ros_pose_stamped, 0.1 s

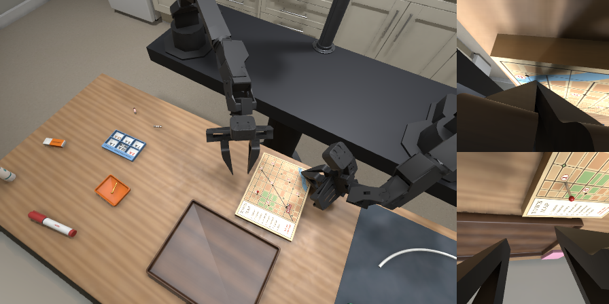R 482 25 93, 55 40 -73, -59 80 0, 35. L 371 161 30, -18 -75 -63, 98 -22 -1, 0. Camera 704 138 610, -42 -27 -87, -54 84 -1
right_pose: {position: {x: 0.4823, y: 0.0252, z: 0.0932}, orientation: {x: -0.292, y: 0.883, z: 0.113, w: 0.350}}
right_gripper: {position: 0.0352}
left_pose: {position: {x: 0.3706, y: 0.1615, z: 0.0298}, orientation: {x: 0.705, y: 0.565, z: -0.337, w: 0.265}}
left_gripper: {position: 0.0000}

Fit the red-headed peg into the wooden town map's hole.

right_pose: {position: {x: 0.4638, y: 0.0552, z: 0.0790}, orientation: {x: -0.306, y: 0.876, z: 0.120, w: 0.353}}
